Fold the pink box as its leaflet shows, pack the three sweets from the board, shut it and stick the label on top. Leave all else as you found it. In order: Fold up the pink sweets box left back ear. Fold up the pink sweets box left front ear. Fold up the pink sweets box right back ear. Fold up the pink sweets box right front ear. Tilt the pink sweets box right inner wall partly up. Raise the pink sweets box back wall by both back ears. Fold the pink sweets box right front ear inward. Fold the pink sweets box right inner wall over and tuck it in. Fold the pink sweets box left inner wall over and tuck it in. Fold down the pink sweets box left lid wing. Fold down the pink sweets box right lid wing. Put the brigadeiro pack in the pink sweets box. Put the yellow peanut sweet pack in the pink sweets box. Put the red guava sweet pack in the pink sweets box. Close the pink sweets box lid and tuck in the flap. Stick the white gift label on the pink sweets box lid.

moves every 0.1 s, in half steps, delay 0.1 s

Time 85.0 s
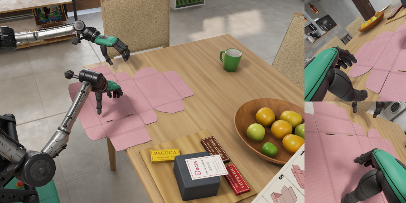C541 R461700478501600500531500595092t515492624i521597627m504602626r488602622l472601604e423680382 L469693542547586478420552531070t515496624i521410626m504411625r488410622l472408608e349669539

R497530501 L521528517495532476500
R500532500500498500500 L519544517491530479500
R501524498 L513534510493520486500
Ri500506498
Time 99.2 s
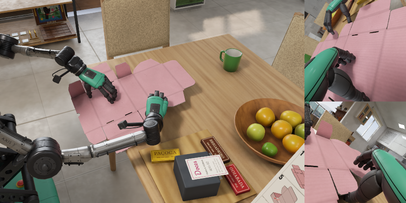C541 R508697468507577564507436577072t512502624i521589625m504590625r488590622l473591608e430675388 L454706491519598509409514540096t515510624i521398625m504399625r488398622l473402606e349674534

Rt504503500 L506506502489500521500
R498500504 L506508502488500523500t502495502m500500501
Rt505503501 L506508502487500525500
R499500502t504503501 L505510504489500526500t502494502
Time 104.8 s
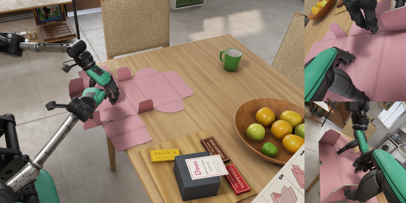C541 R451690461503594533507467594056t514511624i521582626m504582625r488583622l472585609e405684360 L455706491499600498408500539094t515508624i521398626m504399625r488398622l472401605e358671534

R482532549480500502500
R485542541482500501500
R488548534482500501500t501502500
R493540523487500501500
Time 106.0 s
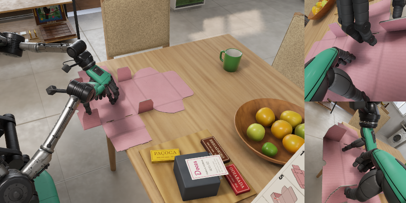C541 R451686462502598517507483598055t516512624i521582626m504582625r488583622l472585609e414682367 L455706491499600498408500539094t515508624i521398626m504399625r488398622l472401605e358671534

R503468497
R503494499
Rt500499500
hold
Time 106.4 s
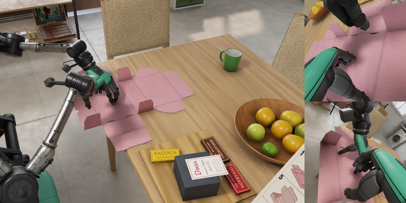C541 R451681462502599517507483598055t515512624i521582626m504582625r488583622l472585609e416681368 L455706491498600498408499539094t515508624i521398626m504398624r488398622l472401605e358671534

Lm499493501
R504502502
R506502502
Lm500493501
hold
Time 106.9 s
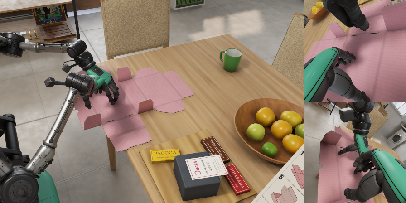C541 R451681462502599517507483598056t515511624i521582626m504582625r488583622l472585609e416681368 L455706491498600498408499539094t515508624i521398626m504399625r488398622l472401605e358671534

hold
R495504511502516501500t500503500i500497500m500496500r500497500l500498500 L500500500
R488506519504534500500t500505500i500496500m500495500r500495500l500496500 L500484500t500498500m500499500r500502500l500503502
R483508521504542500500i500495500m500495500r500495500l500496500 L500482500t500492500i500506500m500510500r500508500l500508503
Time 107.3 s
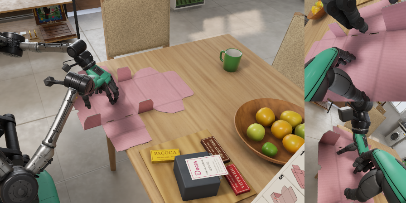C541 R450682464504598518518482597051t515514624i521580626m504579625r488581622l473583609e414683368 L455705491496600498408498540096t515507624i521398626m504394626r488398622l472402605e358671534

R479510519505540498500t500504500i500495500m500496500r500495500l500496500 L502486501501502503500t500488500i500509500m500511500r500511500l500510504
R470516514510538496500t500504500i500497500m500498500r500497500l500497500 L507494509500514500500t500489500i500510500m500511500r500511500l500508502
R463520506515538491500t501514498i500493499m500496499 L516496518501526498500t500489500i500509500m500511500r500511500l500510501
R454528496517536490500t500501500i500499500m500499500 L519496521502534496500t500489500i500510500m500511500r500512500l500511500
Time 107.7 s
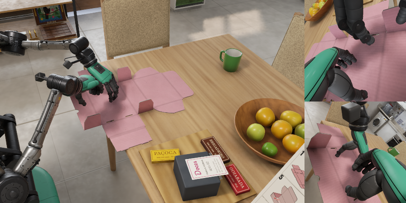C541 R446685467510597521540476588042t515518624i521575626m504575625r488576622l472579609e406686369 L456703492496600498411497545072t515495625i521409626m504407626r488410622l472412609e360670534

R450534490518534488500i500501500m500501500l500499500 L515496515502536494500t500489500i500509500m500512500r500512500l500505500
R457546489521530485500 L511500511500534494500t500492500i500509500m500511500r500505500l500504500
R467558491526524480500m500501500 L506504507500530494500t500498500i500503500m500506500r500504500
R479584493527518477500 L503520503501520498500t500498500i500505500m500504500
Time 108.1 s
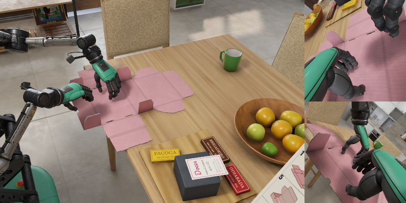C541 R438694465527591533557457570042t515519624i521575626m504576625r488576622l472578609e377687359 L459703495500600500426500567046t515483625i521421626m504423626r488422622l472422609e364667535

R485596494525512476500 L502530501t500497499i500503499m500502499
R489572495518506484500 L500526500t501489498i500507499m500504499
Lt500499500i500501500m500500499
hold
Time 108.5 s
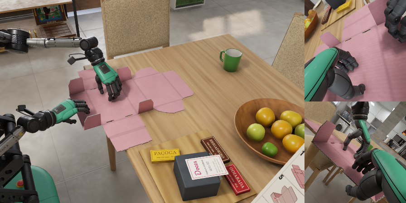C541 R435706465539582543555442561042t515519624i521575626m504576625r488576622l472578609e360683357 L459706495500600500428500570039t515480624i521424625m504426625r488424622l472422609e364667534

Lt500497500i500504500m500500501
Lt500495499m500501500
Lt500496500
Lt500497500i500502500
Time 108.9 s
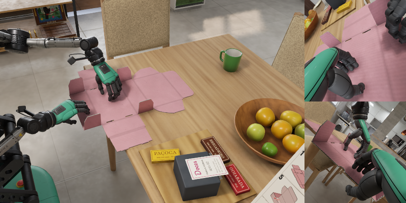C541 R436706465539582543555443561042t515519624i521575626m504576625r488576622l472578609e360683357 L460706495500600500429500570037t515478624i521425625m504426625r488424622l472422609e364667534

R500500500 Lt500500501i500501500m500499500
Lt500501501
Lt500502500
hold
Li500500499
R511500505 Lt500502500
R528498512 L497514501
R539494516497500501500 L497514501t500503501i500500501
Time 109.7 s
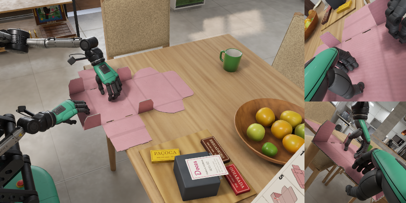C541 R437706465539582543555443561042t515519624i521575626m504576625r488576622l472578609e363684358 L460706495500600500428500570037t515478623i521425625m504425625r488424622l472422609e364667534

R536484517494500504500
R527472513490500509500t500502500i500495500m500495500r500495500l500496500
R520458510488500512500t499501500
R518452510486500514500t499502500i500495500m500495500r500495500l500496500
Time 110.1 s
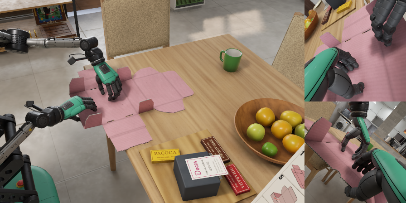C541 R443703468535586538557448563044t516514625i521573626m504573625r488573622l472576609e373688361 L460706495500600500428500570037t515478624i521426625m504425625r488424622l472422609e364667534

R522452514482500516500t500508499i500499500m500501500r500496500l500495500
R530456517481500518500t500520497i500495498m500499499
R536462517481500518500t501532493i500489497m500496498
R542470520482500516500t502536490i500486496m500493498
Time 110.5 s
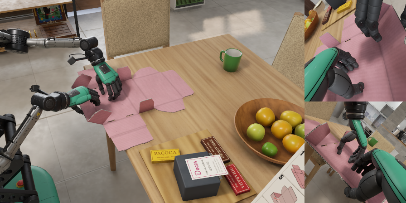C541 R447695470525593528563463569035t515519624i521567624m504571625r488568622l472570609e386691371 L460706495500600500428500570037t515478624i521426625m504425625r488424622l472422609e364667534

R545478523483500515500t503528491
R536484522487500510500t500492503i500509503m500502502r500502500l500502500
R521492513493500506500t498481505i500513504m500504502
R494496498499492502500t498481505i500512503
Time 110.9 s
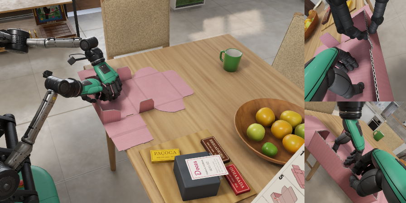C541 R454691473517597518565476572017t517533623i521563624m504567624r488569622l472571609e397691381 L460706495500600500428500570037t515478624i521426625m504425625r488424622l472422609e364667534

R467498482500476500500t497489501i500504500
R452498469500464500500
R452500460500458500500t498500500i500499500
R461500453500458500500t499503500
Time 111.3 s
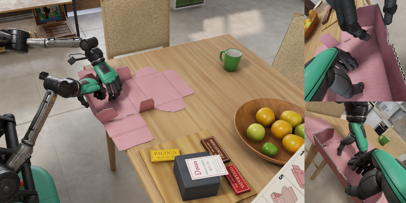C541 R447691469513597520552476582038t515516625i521570625m504569625r488570622l472572609e397690370 L460706495500600500428500570037t515478624i521426625m504425625r488424622l472422609e364667534

R468502447499458502500t500506499
R474502443501458503500t501506499
R480502439504458502500t501505499e499462419
R487504427506460500500e487454412
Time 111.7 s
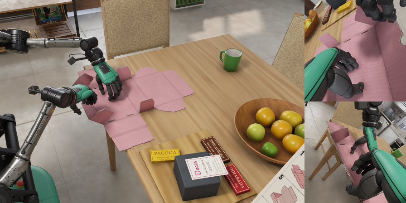C541 R441691460508597523529476593032t514522625i521569626m504569625r488570622l472572609e398685358 L460706495500600500428500570037t515478624i521426625m504425625r488424622l472422609e364667534

R494508411511460500500e476444407
R512512403515464500500t500495500i500506500m500506500r500506500l500506500e469446418
R535514406517468501500t500489500i500512500m500512500r500511500l501510500e472462447
R559516412522476500500t500488500i500512500m500512500r500511500l500512500e483484478
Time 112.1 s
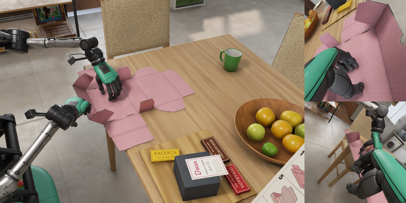C541 R441692441501595533500467595036t515521624i521572626m504572625r488573622l472575610e392673338 L460706495500600500428500570037t515478624i521426625m504425625r488424622l472422609e364667534

R580518418525486502500r500507500l500507500e495502502 Le496498505
R592526430527494503500
R596532447529496503500
R588548472523496503500
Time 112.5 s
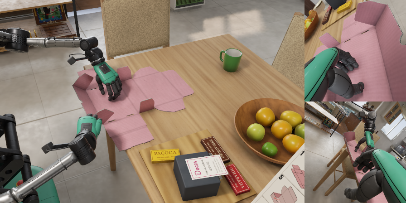C541 R457696427496587549492451587056t515511624i521582626m504582625r488582622l472584610e394676341 L460706495500600500428500570037t515478624i521426625m504425625r488424622l472422609e364666535

R574564499
R551556513
R524532510
hold
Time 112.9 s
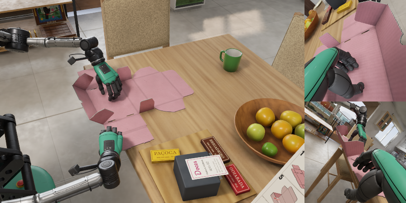C541 R470706426494583556491444582056t515511624i521582626m504582625r488583622l472584610e402679348 L460706495500600500428500570037t515478624i521426625m504425625r488424622l472422609e364666535

hold
hold
R524500515
R548498531
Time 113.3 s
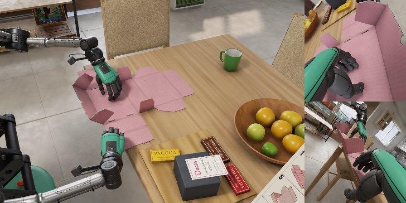C541 R470707426495583555491444583056t515511624i521582626m504582625r488583622l472584610e403679349 L460706495500600500428500570037t515478624i521426625m504425625r488424622l472422609e364666535

R556488537
R546476530
R528454516504502500500
R510436508509504499500
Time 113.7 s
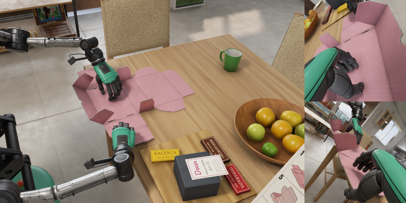C541 R480704433494583556491444583057t515510624i521582626m504582625r488583622l472584610e412678355 L460706495500600500428500570037t515478624i521426625m504425625r488424622l472422609e364666535

R498428510501504498500
R491428520489502500500t500501500
R489428532483500499500
R486432540483500499500t500502500
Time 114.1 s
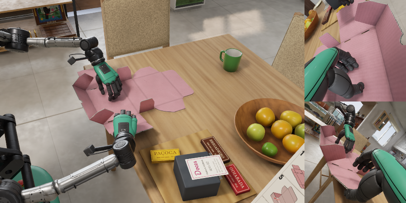C541 R479689435496584554493446584057t515510624i521582626m504582625r488583622l472584610e415675352 L460706495500600500428500570037t515478624i521426625m504425625r488424622l472422609e364666535

R480438548484500498500
R478446553484500498500
R474452556483500499500
R472460562483500499500
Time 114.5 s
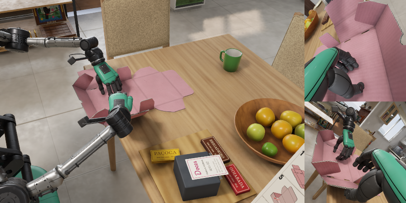C541 R475678445497590543492457590057t515510624i521582626m504582625r488583622l472584610e422671354 L460706495500600500428500570037t515478624i521426625m504425625r488424622l472422609e364666535

R470470566481500499500t500503500
R469478569481500499500
R468486571483500499500
R470488566486498498500t500501500i500497500m500497500r500497500l500499500
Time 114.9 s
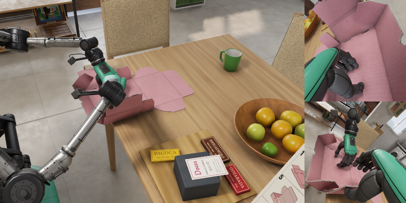C541 R469672457497595530492470595056t515511624i521582626m504582625r488583622l472584610e430668361 L460706495500600500428500570037t515478624i521426625m504425625r488424622l472422609e364666535

R497476529490492492500i500492500m500492500r500492500l500493500
R522460490493486486500i500488500m500488500r500488500l500490500
R538460471495482485500i500488500m500488500r500489500l500490499 L496516500
R538472477495480485500t501509500i500500499m500502500r500498500l500498499 L497510503
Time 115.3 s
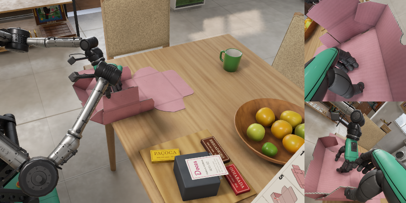C541 R469666461502597523484478596046t515511624i521573626m504573625r488573622l472576610e436664366 L460706495500600500428500570037t515478624i521426625m504425625r488424622l472422609e364666535

R543492496490480487500t501514499i500499499m500501499r500498500l500497500 L499478508t500504501i500498500m500498501r500499500l500499500
R548506516483480489500t501514498i500498499m500501499r500498500l500497500 L501442518500500500500t500499501i500503500m500502501r500503500l500503500
R555514530480482490500t500501500i500497500m500495500l500496500 L508414532501508498500t500495500i500506500m500505500r500505500l500505500
R559518536482482490500t499501501i500497501 L510414548501518498500r500505500
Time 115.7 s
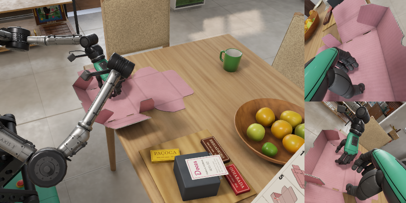C541 R477665460507598517470486594033t516524623i521570625m504572625r488570622l472572609e441660371 L460701497500600500428500570040t515481625i521425626m504425626r488424622l472422609e365665536

R562524539483484493500t499501501m500496501 L513426562503522499500t500496500i500505500m500506500r500505500l500505500
R562530539484486498500 L517440572503524499500t501488497i500506498m500503499r500504500
R561540534486492507500t501511498i500494499m500496499 L528458579500524500500t500499500i500502500m500502500l500502500
R559548531489498515500t500501500i500500499m500500499 L540476580498522504500t500501500m500501500l500501500
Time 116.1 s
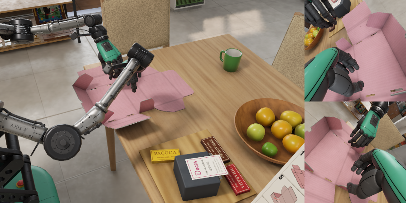C541 R491671468509599505458499591027t515525624i521567626m504567626r488568622l472570609e448650390 L463684511502600501441500581021t516470623i521434625m504432625r488431622l472429609e372655539

R549550523491500516500i500501500m500501500 L547494569497518507500
R540546519492500514500 L550504558496512509500
R531538515495502511500 L543508546497508507500
R516524509497502507500 L526504526498504504500
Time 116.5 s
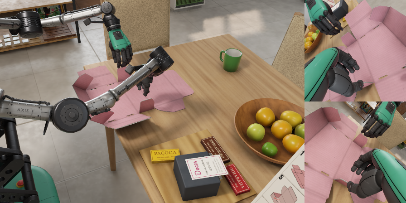C541 R500680473497600498457500590026t515526624i521567625m504567625r488568622l472570609e449641405 L472683524497600498450500587025t515473624i521433626m504433625r488432622l472430609e386644533

hold
hold
R500498500
hold
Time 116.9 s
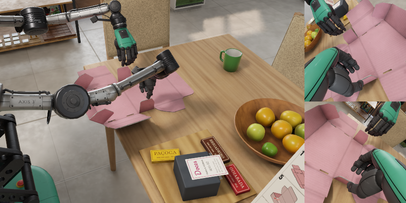C541 R501682473495600498458500591026t515526624i521567625m504567625r488568622l472570609e449639407 L474683526496600497452500588025t515473624i521433626m504433625r488432622l472430609e388642531

hold
R499520502 L499522502
R499542502 L499542502
R499554502 L502556501
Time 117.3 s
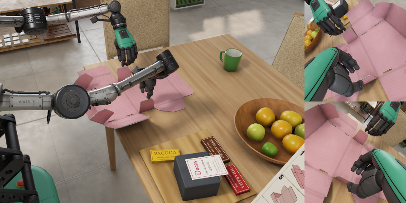C541 R501685474495600498458500591026t515526624i521567625m504567625r488568622l472570609e449640408 L474686527496600498451500587025t515473624i521433626m504433625r488432622l472430609e388643531

R502550501 L504550500
R501532498 L502532501
hold
L498500499
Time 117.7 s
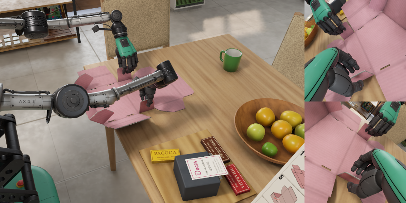C541 R502693474495600498458500591026t515526624i521567625m504567625r488568622l472570609e448641410 L475694527496600498451500587025t515473624i521433626m504433625r488432622l472430609e389644529

Rt500502500i500497500m500497500r500497500l500497500 Lt500498500i500503500m500503500r500503500l500503500
R500500500t500504500i500495500m500495500r500495500l500495500 Lt500496500i500506500m500505500r500505500l500505500
Rt500504500i500495500m500495500r500495500l500495500 Lm500505500r500506500l500505500
Rt500504500i500494500m500495500r500494500l500495500 Lt500496500i500506500m500505500r500506500l500505500
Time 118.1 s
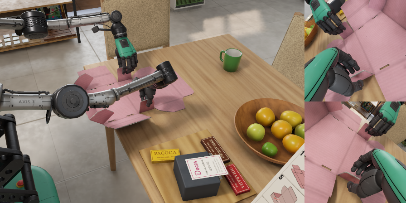C541 R502693474495600498458500591020t515529624i521564626m504564625r488565622l472567609e448641410 L475694527496600498451500587019t515471624i521437626m504436625r488436622l472433609e389645529

Rt500504500i500494500m500495500r500494500l500495500 Lt500496500i500506500m500505500r500506500l500505500
Ri500494500m500495500r500494500l500495500 Li500506500m500505500r500506500l500505500
Rt500504500i500494500m500495500r500494500l501495500 Lt500496500i500506500m500505500r500506500l500505500
Rt500504500i500494500m500495500r500494500l501495500 Lt500496500i500506500m500505500r500506500l500506500
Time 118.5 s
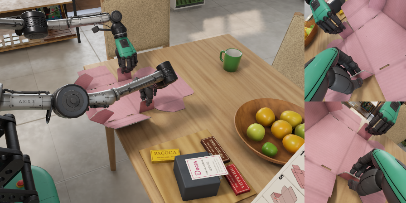C541 R502693474495600498458500591009t515533624i521557626m504558625r488557622l472560609e448641410 L475694527496600498451500587008t515467624i521444626m504442625r488443622l472440609e389645529

Rt500504500i500494500m500495500r500494500l500495500 Lt500496500m500505500r500505500l501506500
Rt500504500m500495500l500495500 Lt500496500m500505500l501505500
Rt500501500m500499500r500496499l500495500 Lt500494498i500506498m500501499r500502499l500506500
Rt501513495i499493497m500498498l500494500 Lt502482493i499512495m500503497r500504498l500505500
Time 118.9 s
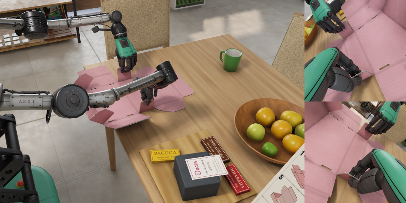C541 R502693474495600498458500591001t515535625i521551626m504552626r487552622l472554609e448641410 L475694527496600498451500587001t515464625i521448626m504448626r487448622l473447609e389645529

Rt503526489i499487494m501495496r501496498 Lt503471486i498517492m501506496r501505498
Rt504533483i498483491m501492495r501495498 Lt504468484i498518491m501507496r501505498
Rt504531484r501494497 Li497519491m501507497
Rt504531485i497483492 Lm500507497
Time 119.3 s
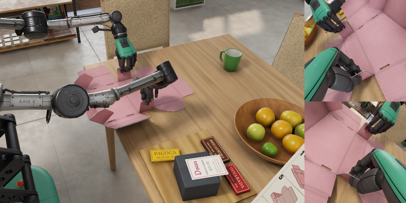C541 R502693474495600498458500591000t515538624i523550625m504552624r488551622l472549609e448641410 L475694527496600498452500587000t516462624i523450625m505448624r488448622l472451609e389645529

Lr501506497
Rm500493497
Ri497482492
hold
hold
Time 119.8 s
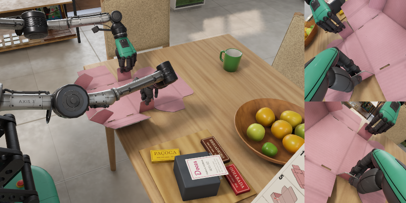C541 R502693474495600498458500591000t515538624i522550626m504552625r487551622l472549609e448641410 L475694527496600497452500588000t516462624i522450626m504449624r488449622l473451609e389645529

hold
R498498499 L498498499
hold
hold
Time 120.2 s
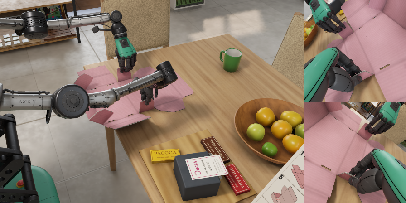C541 R501693474495600498458500591000t515538624i522550626m504551625r487551622l472549609e448642410 L475694527496600498452500588000t516462624i522450626m504449624r488449622l473451609e388645529

hold
R496498498505502487500 L496496498506500490500
R491494496510502476500 L494494493513500479500
R484494491512502470500 L489492489516502472500
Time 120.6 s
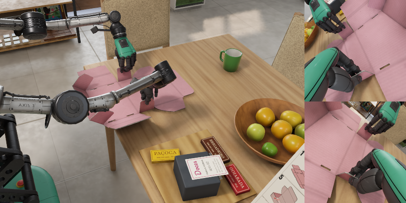C541 R501693474503600501458500591000t515538624i522550626m504551625r487551622l472549609e447649402 L474694526502600502452500588000t516462624i522450626m504449624r488449622l473451609e384649532

R482494492514502467500 L488492486516502468500
R482498492517502466500e479550415 L487496490517502466500e433534535
R482500492517502466500 L488498493517502466500
R482500490517502466500i497482491r501493497 L486498492517502466500
